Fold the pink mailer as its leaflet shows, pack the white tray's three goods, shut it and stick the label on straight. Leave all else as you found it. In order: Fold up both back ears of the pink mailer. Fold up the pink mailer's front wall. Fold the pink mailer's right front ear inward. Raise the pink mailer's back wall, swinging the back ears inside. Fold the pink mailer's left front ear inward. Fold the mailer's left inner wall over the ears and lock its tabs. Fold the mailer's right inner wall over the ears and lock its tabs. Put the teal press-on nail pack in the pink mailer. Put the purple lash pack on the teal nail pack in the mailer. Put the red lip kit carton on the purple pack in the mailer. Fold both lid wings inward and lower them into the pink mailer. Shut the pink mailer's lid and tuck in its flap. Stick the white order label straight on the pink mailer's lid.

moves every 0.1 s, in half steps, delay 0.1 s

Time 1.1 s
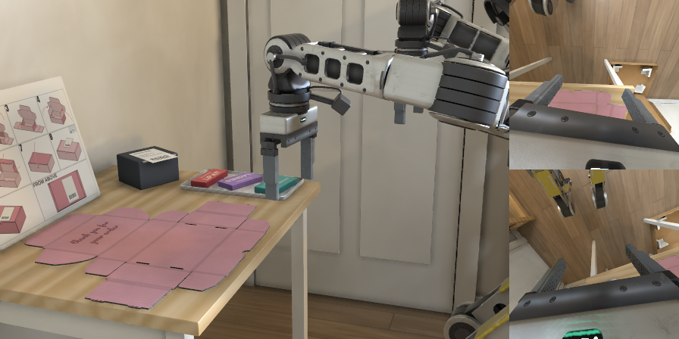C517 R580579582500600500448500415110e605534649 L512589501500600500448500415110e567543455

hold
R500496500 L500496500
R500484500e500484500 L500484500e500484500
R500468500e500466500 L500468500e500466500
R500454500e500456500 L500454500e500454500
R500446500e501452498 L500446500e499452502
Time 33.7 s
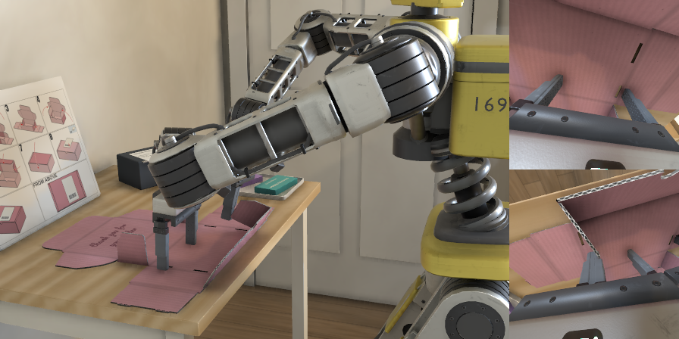C517 R481624561473596497467488406000e534536614 L460631530493600503466500406109e475567458

R479500525527504515500
hold
hold
hold
hold
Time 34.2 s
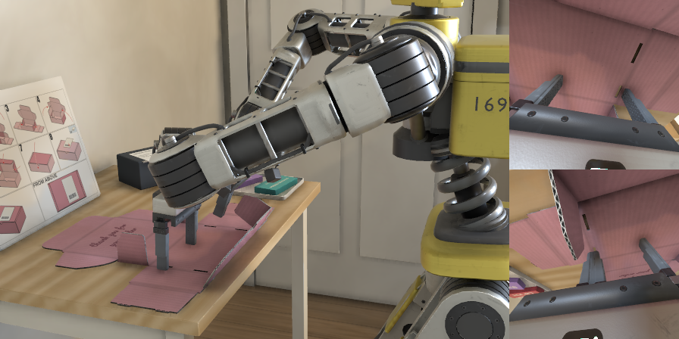C517 R478624565465593513466500406000e530535610 L460631530493600503466500406109e475567458

hold
R500504500
hold
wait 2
R502502501504500511540
R506502500508500522540
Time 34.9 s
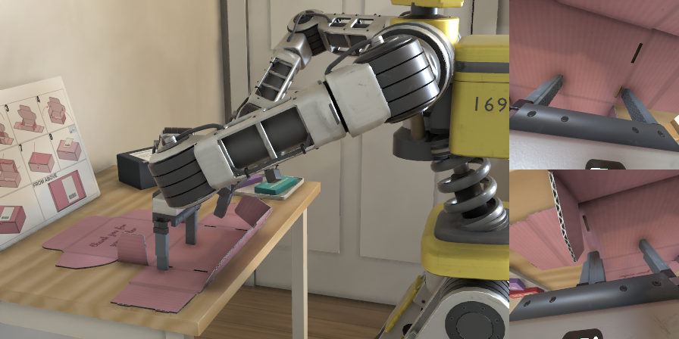C517 R478624565465593513466500406000e530536610 L460631530493600503466500406109e475567458

R521508494511500527540
R533512489511500527540
R526520491506500518540
R505526497502500507533
R479520506e506526502
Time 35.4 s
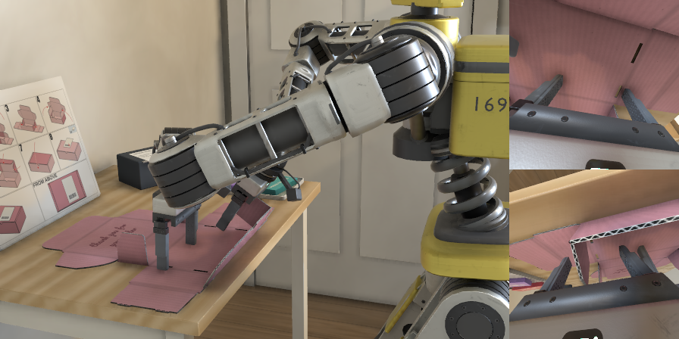C517 R483626563447582519466500406088e531543611 L460631530493600503466500406109e475567458

R463510513
R456512518
R460514516 L502516494
R475520511 L501498490498502499500
R491524505 L502480486498500499500
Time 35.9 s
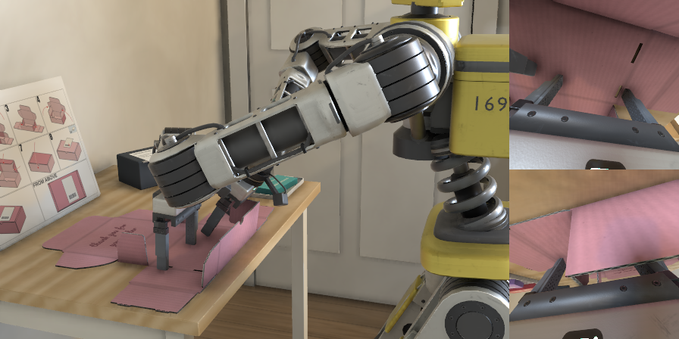C517 R476629566447582519466500406110e531546611 L460631530493600503466500406109e475567458

R502522501 L499476492
L498488499
hold
L497500500500500500500
L495496496500500500460
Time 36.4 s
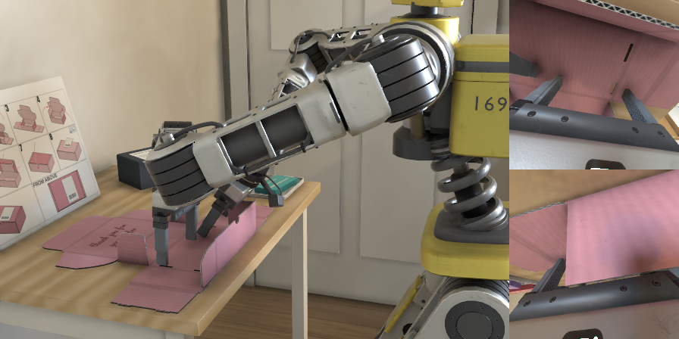C517 R474629567447582520466500406110e531546611 L460628528493600502466500406110e474566456

L481478473498500496460
L465460452498500493460
L455468454498498490464
L455490473496500489500
L450504494495500488500
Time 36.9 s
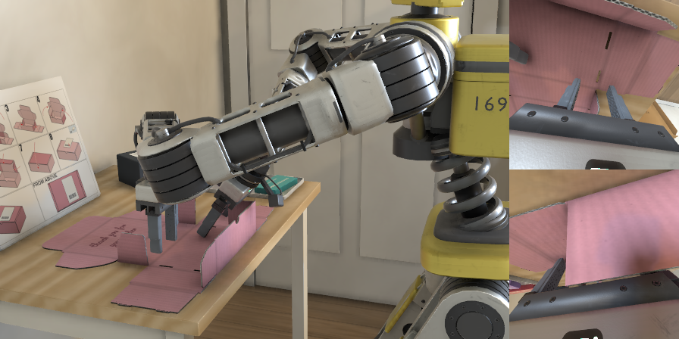C517 R474629567447582520466500406110e531546611 L454621520497600501466500406036e473563450

L444506513495500488500
L442506522495500488500
L448506522496500489500
L466504513498500493500
hold
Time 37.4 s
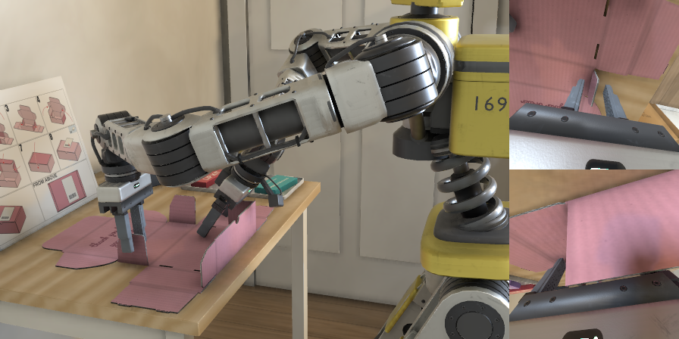C517 R474629567447582520466500406110e531546611 L441622523509600497466500406036e473560463

hold
hold
hold
hold
L497504500
hold
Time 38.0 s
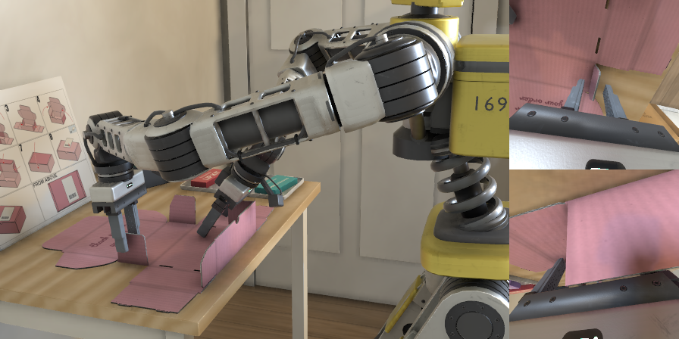C517 R474629567447582520466500406110e531546611 L439622523510599497466501406036e473560465

L497504500
hold
hold
L500502506500500500464
L502502510
L501502508
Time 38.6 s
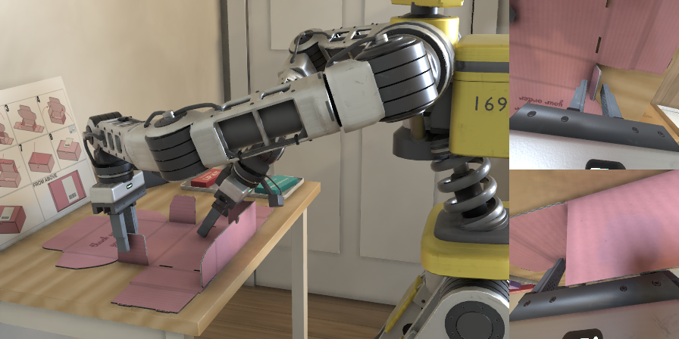C517 R474629567447582520466500406110e531546611 L439623523510599497466501406010e473560465

L499502502500500503500
L503496500506500518500
L508492496510500535500e492500425
L514490493517500548500e494500411
L518490491519500555500
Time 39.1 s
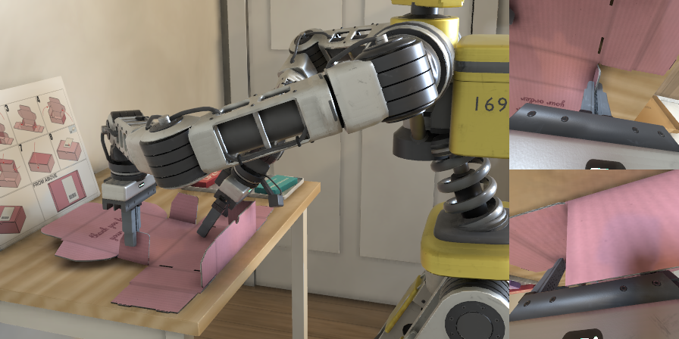C517 R474629567446582519466500406110e531546611 L441621524492600502466499406002e472560458

L522492490522500561500
L525496489524500565500
L527500489524502567500
L530504489523502566500
L526506491520500554500e524542481
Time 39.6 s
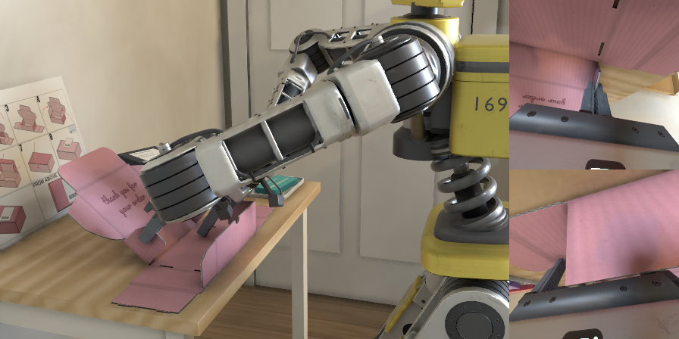C517 R474629566446582519466500406110e531546611 L447618521437575522466500406003e475565439

L514508496511500527500
hold
hold
L474508509488500474524
L450508516480500449500
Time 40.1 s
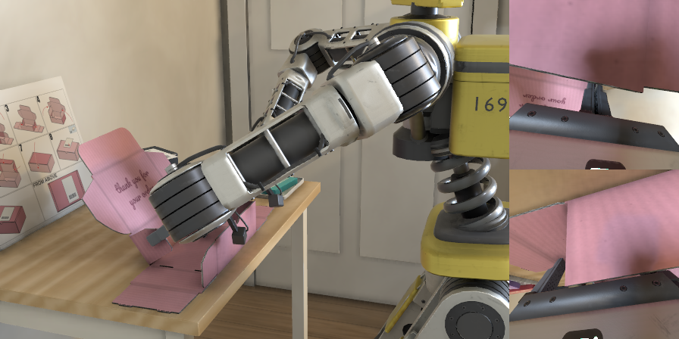C517 R474629566446582519466500406110e531546611 L450618520425561527467500406002e478571436

L434506520478500439500
L438496521479500441500
L445492519479500444500
L451494519481500448500
L468496513487500463500
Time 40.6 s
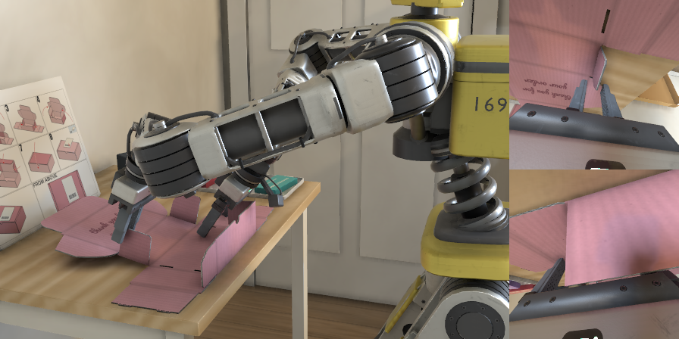C517 R474629566446582519466500406110e531546611 L434618525467594511467499406026e472560447

L488498505494500482500
hold
hold
L496514499500500497474
L496524499498500493500
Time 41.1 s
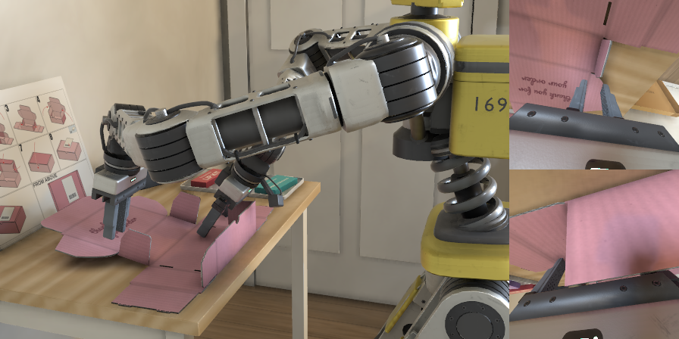C517 R474629566446582519466500406110e531546611 L432617526479598507466500406024e471558456

L504514498500500497500e498496499
L517496496500500506500e496492483
L526480491503500513500
L534476487507500516500
L545476483507500519500
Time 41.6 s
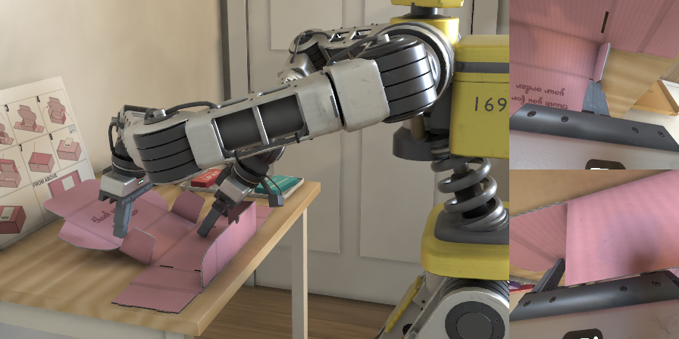C517 R474629566446582519466500406110e531546611 L435617524475596509466500406000e471557453

L552482481507500519500
L559494479507500519500
R500520503 L561506478506500518500
R499514504 L558518478504500517500
R495508506502498501500 L547526482504500514500
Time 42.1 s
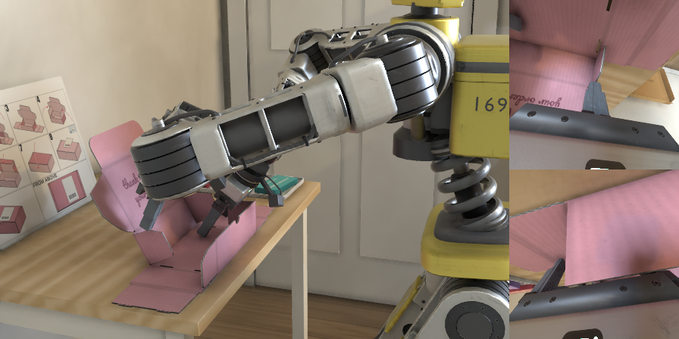C517 R474629566447582519466500406110e531546611 L449612520456588516466500406000e472558440

R495506506 L530524489502500507500
hold
hold
hold
R496508505500500500460
R497506503500500500460
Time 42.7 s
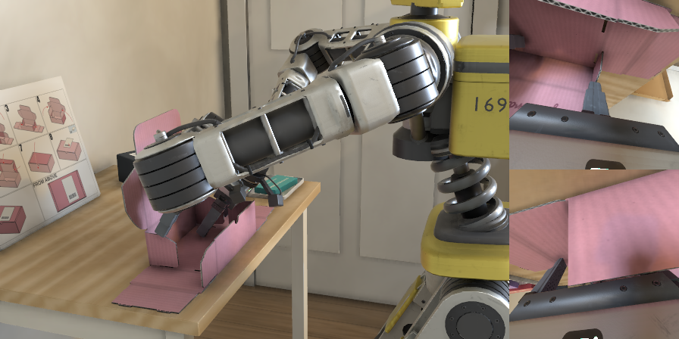C517 R474629567446582519467500406110e531546611 L455614518451586518466500406000e474561436

R497506503500500500460
hold
R497508503500500500460
R499508502500500500460
R500508503500500500460
R502508501500500500465
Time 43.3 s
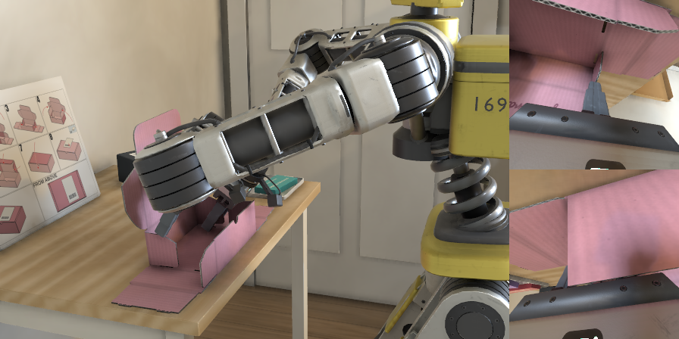C517 R473629567446582519466500406035e531546611 L455614518452586518466500406000e474561436

hold
R502508501
hold
hold
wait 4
L524500465498500475500e503482466
